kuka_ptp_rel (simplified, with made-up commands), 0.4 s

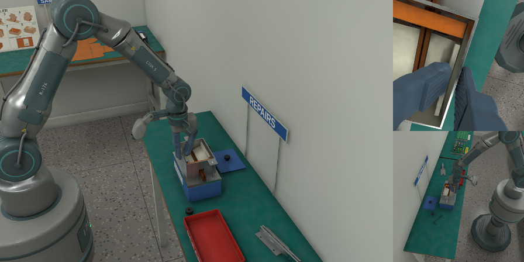R joints -20 29 113 0 38 -80, 493 169 138, -1 0 -100, -98 -18 1, 11. Torso joints 195. Base. Camera 438 -901 898, 9 84 -53, 99 -13 -3

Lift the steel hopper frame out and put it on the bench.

PTP_REL {A1 0.04, A2 0.79, A3 -0.34, A4 -0.06, A5 -0.34, A6 0.01}
GRIP(8.1)
